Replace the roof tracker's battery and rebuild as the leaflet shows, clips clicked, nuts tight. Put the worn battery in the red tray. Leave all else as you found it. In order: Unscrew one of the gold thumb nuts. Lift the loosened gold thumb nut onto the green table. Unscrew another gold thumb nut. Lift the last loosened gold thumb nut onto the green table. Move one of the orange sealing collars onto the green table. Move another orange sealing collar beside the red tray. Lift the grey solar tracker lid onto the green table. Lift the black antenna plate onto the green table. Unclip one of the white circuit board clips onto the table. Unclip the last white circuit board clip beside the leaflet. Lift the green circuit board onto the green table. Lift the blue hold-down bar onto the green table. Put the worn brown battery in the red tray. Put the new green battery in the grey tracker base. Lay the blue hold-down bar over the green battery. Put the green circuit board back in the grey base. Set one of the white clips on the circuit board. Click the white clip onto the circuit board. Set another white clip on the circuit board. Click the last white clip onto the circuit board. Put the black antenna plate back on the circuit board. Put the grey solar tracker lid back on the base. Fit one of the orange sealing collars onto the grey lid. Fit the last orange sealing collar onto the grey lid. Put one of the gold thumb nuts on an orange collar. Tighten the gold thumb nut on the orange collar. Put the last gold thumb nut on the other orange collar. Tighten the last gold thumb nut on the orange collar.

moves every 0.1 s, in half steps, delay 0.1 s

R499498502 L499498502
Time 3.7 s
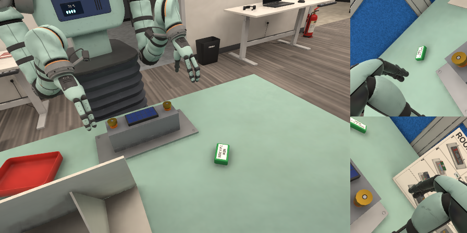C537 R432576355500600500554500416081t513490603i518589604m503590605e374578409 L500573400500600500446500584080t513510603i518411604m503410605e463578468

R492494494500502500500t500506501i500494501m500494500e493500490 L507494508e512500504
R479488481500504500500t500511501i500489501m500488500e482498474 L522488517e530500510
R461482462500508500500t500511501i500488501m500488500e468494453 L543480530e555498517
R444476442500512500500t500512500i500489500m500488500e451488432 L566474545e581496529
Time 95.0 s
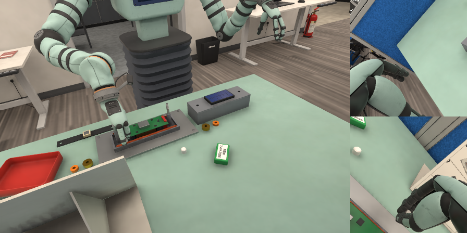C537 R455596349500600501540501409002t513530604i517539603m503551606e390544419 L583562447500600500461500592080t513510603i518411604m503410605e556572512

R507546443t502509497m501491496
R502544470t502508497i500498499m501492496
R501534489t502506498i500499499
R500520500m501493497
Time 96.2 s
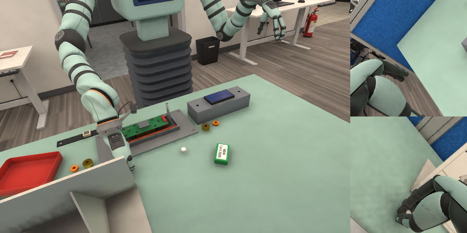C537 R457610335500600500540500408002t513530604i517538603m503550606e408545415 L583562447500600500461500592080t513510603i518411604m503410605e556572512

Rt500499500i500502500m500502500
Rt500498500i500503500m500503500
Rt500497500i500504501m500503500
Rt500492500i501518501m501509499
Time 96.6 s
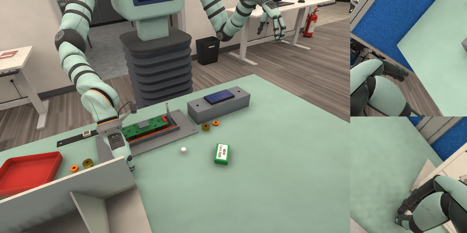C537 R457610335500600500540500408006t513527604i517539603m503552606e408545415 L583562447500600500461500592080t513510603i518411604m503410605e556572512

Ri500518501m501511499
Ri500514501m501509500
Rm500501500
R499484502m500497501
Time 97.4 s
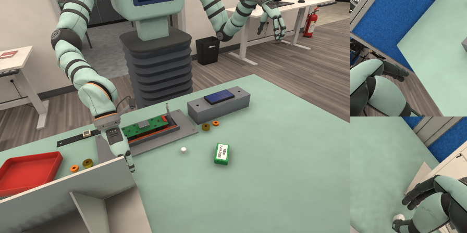C537 R457604335500600500540500408027t512520604i518558605m504560605e405543414 L583562447500600500461500592080t513510603i518411604m503410605e556572512

hold
hold
R501496503
hold
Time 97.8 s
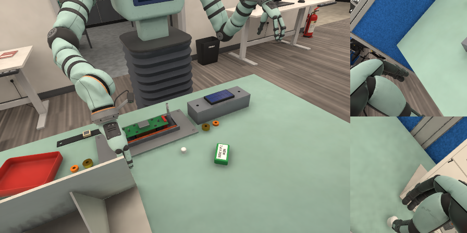C537 R457600335500600500540500408027t512519604i518559605m504559605e403542414 L583562447500600500461500592080t513510603i518411604m503410605e556572512

Rt500499501i500502501m500499500
Rt500493502i499509502m500493497
Rt500483501i497519501m501480481
Rt501475499i496524498m501480468
Rt500477497i496520497m502488467
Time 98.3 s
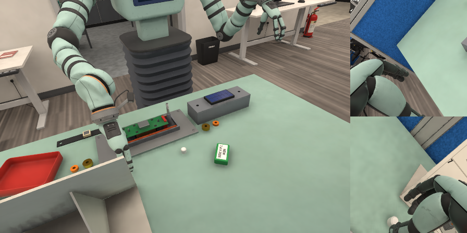C537 R457600335500600500540500408038t512508606i516573607m503544593e403542414 L583562447500600500461500592080t513510603i518411604m503410605e556572512

Rm501497479
Rm500498491
Rm500499495
hold
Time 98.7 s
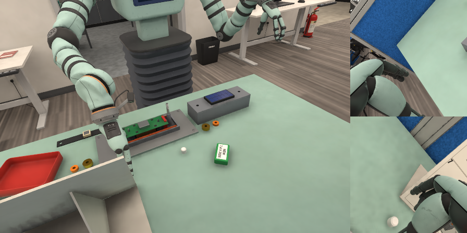C537 R457600335500600500540500408060t512490603i513589604m505537565e403542414 L583562447500600500461500592080t513510603i518411604m503410605e556572512

R500494509t501509500i500495501e494494499
R502490522t501513496i500490499
R506484539t500516489i500489494
R510478562t500513488i500487487
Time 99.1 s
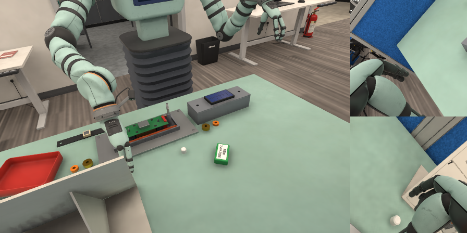C537 R457599338500600500540500408046t513500601i513580604m505536563e401542414 L583562447500600500461500592080t513510603i518411604m503410605e556572513

R513474579t500511491i500489488
R514472586501500498500t500504496i501491493
R515476587t500502499i500497498
R515480587t500502500
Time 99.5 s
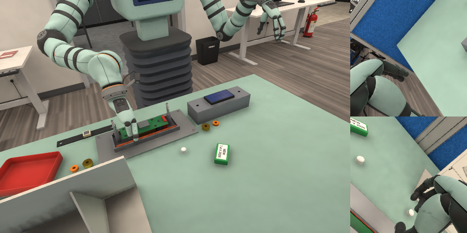C537 R460594355500600499540499408027t513512591i513566591m505536563e391544419 L583562448500600500461500592080t513510603i518411604m503410605e556572513

R515496580t500505499i500498499m500500498
R510518562t500501500i500499500m500500499
R508532540t500501500i500498500
R503538520t500503499i500496499m500500498
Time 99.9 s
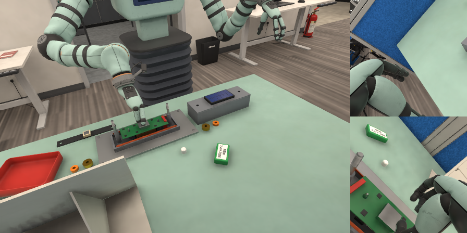C537 R463596370500600499540499408024t513515591i513565591m505537562e386548424 L583562448500600500461500592080t513510603i518411604m503410605e556572512

R499532506t500499500i500500501m500500501
R499522502i500501500
R499510502
Ri500501500
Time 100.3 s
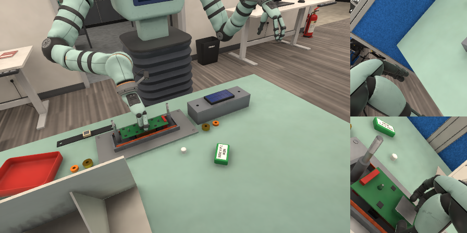C537 R463602371500600500540500408023t513514591i513564591m505536562e387551426 L583562447500600500461500592080t513510603i518411604m503410605e556572512

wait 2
Rt501505500i501495500
Rt501511500i501489500
Rt500503500i500498500m500500499
Rt500504499i500497499m500500498
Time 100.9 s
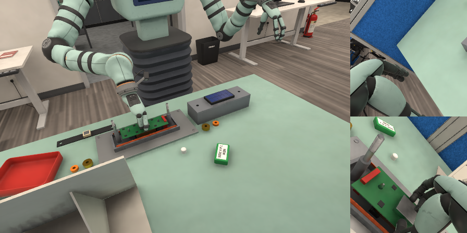C537 R463603371500600500540500408018t514518591i514560592m505536563e387552426 L583562447500600500461500592080t513510603i518411604m503410605e556572512

R499498502500502500500t500506498i501494497m500500497
Rt501509497i502491496
R499490502500500500500t501509497i501491497m500500497
R499478502t501509497
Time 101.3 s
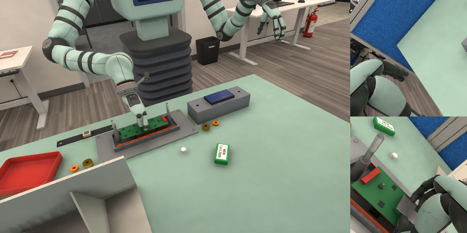C537 R463603371500600500539500408013t514521590i514558591m505537560e387552426 L583562447500600500461500592080t513510603i518411604m503410605e556572512

R501460503m501500497
R499438502
R499428502i502490496m500500497e491468479
R499432502
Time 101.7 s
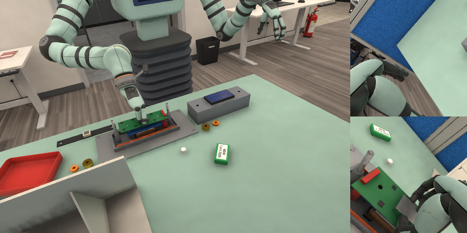C537 R463594371500600500540500408013t514522591i514558591m506537557e386549425 L583562447500600500461500592080t513510603i518411604m503410605e556572512

R503444506
R511456517m500501498
R522474532
R535494550
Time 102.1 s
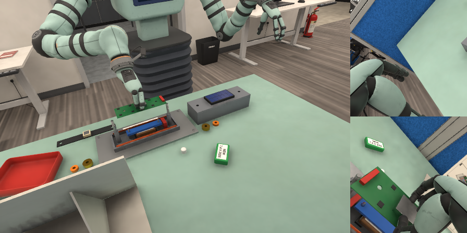C537 R464582373500600500540500408013t514521591i515558591m505537554e385544422 L583562447500600500461500592080t513510603i518411604m503410605e556572512

R544512566
R550528576
R554534578
R554536578
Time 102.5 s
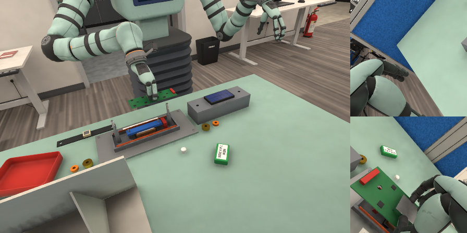C537 R473585386500600500540500408014t514521591i515557591m505538553e391550423 L583562447500600500461500592080t513510603i518411604m503410605e556572512

R554538578
R552540577
R550544573e546536529
R547552570e542530529
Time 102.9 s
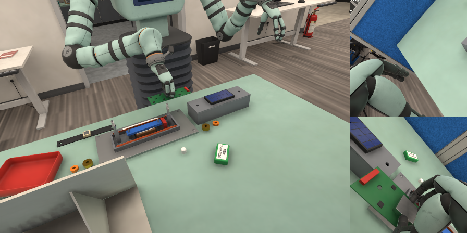C537 R486594403500600500540500408014t514521591i515557591m505538553e402560430 L583562447500600500461500592080t513510603i518411604m503410605e556572512

R537556555
R522556536
R509548521501498498500
R503536508
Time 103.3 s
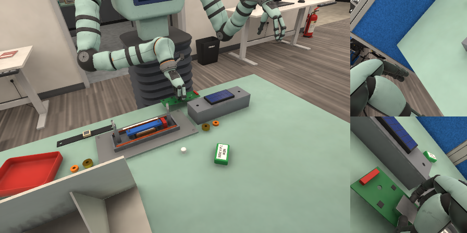C537 R494607415500600500540500408014t514521591i515557591m505538553e409566436 L583562448500600500461500592080t513510603i518411604m503410605e555572512

R499520502
R497506501
hold
hold
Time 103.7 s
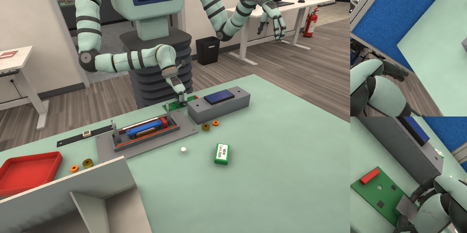C537 R494612416501600500540500408014t514521591i515557591m505538553e409567437 L583562447500600500461500592080t513510603i518411604m503410605e555572512

Rt501505498i501495498
Rt500501500i500499500
Rt500499500i500501500
Rt500498500i500502500
Rt500497500i500502500
Rt499497500i499503500
Rt499495500i499505500m500499503
Rm500500505
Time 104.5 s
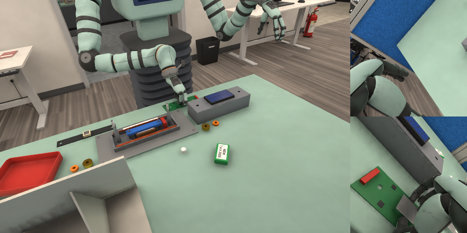C537 R494613416501600500540500408018t514518591i515560591m505538553e409567437 L583562448500600500461500592080t513510603i518411604m503410605e555572512

Rt500497500m500500505
Rm500500505
R499488502m500499504
R499472502
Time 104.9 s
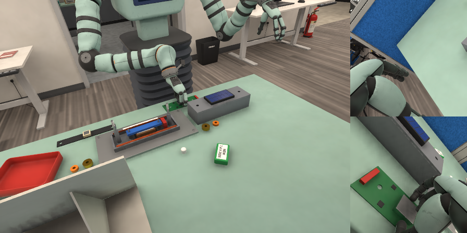C537 R494613416501600500540500408024t513514591i514564591m505537559e409567437 L583562448500600500461500592080t513510603i518411604m503410605e555572512

R497462501m500500502e502496492
R497466501e502496492
R498476499e504498497
Re503498499
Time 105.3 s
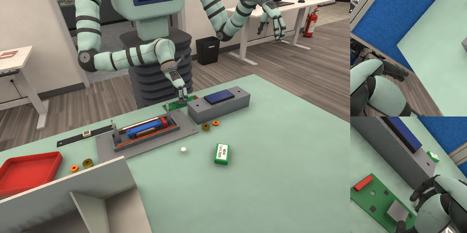C537 R494606416501600500540500408024t513514591i514564591m505536562e409567436 L583562448500600500461500592080t513510603i518411604m503410605e556572512

R499496502
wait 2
Rt500500501i499501502m500500501
Rt500496506i500506508m500501510
Rt501488512i501515512m499511528
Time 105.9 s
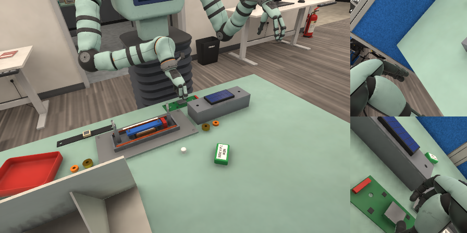C537 R494605416501600500540500408025t513514591i514565592m505537562e410566436 L583562448500600500461500592080t513510603i518411604m503410605e555572512

Rt500480511i503519510m498537539
Rt501481506i504514505m499548531
Rt499488502i504507501m500540514
Rt499494500i502504500m500522502
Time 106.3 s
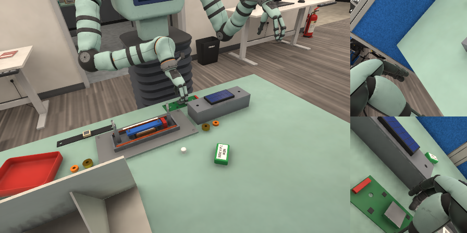C537 R494605416501600500540500408069t514495604i516586605m503567604e410566436 L583562448500600500461500592080t513510603i518411604m503410605e555572512

Rm500509499
hold
hold
R497494501t500505501i500495501m500495500
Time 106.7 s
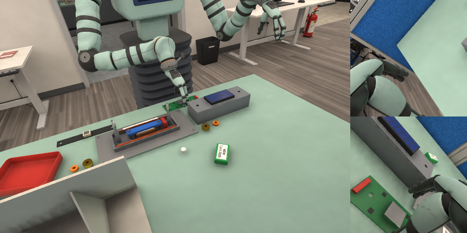C537 R494605416501600500540500408081t513490603i518588605m504589605e410566436 L583562448500600500461500592080t513510603i518411604m503410605e555572512

R497486501t500511501i500489500m500489500
R498464499t500515501i500490500m500488500
R496440495t500513500i500493499m500488500
R486424484t499511500i500492499m500488500e501490485
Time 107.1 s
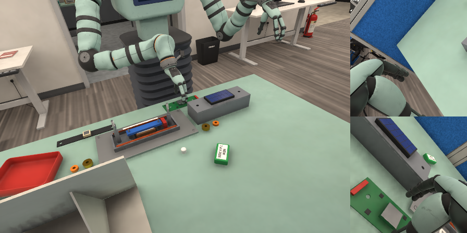C537 R494601416501600500540500408066t513500605i517577606m504580605e410566436 L583562447500600500461500592080t513510603i518411604m503410605e555572512

R476416469t499512500i500489500m500488500e494482477
R462428448t500506500i500489500m500489500e479474471
R449448430t500504500i500495500m500495500e461466466
R442472420t500503500i500496500m500497500e448464470
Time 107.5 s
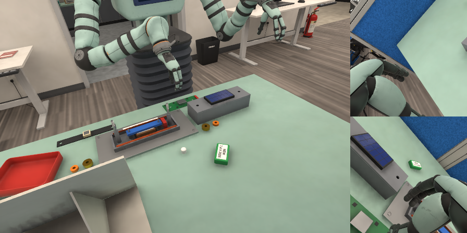C537 R489585408501600500540500409040t512513605i517566606m504565605e407563431 L583562448500600500461500592080t513510603i518411604m503410605e556572512

R440488417t500501500i500498500e445462476
R438496416499502502500t501505499i500495499m500497499e444462482
R438502416t500501500i500499500m500499500
R442512420t500501500i500501500
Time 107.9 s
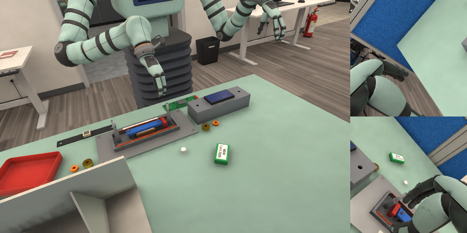C537 R476582390500600500540500408034t513516604i517561605m504562605e395554425 L583562447500600500461500592080t513510603i518411604m503410605e556572512

R448524427
R461536446498500499500
R476542469
R487536486
